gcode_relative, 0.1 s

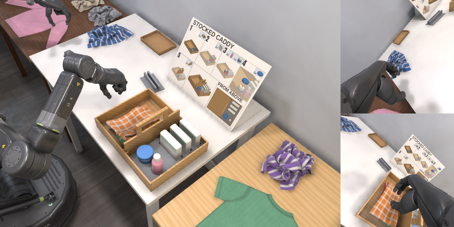R 472 -412 1042, 0 0 -100, 100 8 0, 24, tips 15 27 125, 24 67 126, 6 66 125, -10 41 66, -21 39 60. L 542 197 1002, 0 0 -100, -94 34 0, 48, tips 15 -15 124, 24 -79 125, 6 -78 125, -10 -40 66, -22 -39 59. Base. Camera 148 -1125 1805, 42 50 -76, 78 -63 1

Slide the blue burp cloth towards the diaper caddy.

T1 G91 G1 X0.0 Y0.0 Z0.0 A0.0 B0.0 C0.0 S24.3
T2 G91 G1 X2.2 Y-1.9 Z-1.8 A0.1 B0.0 C0.5 S47.8
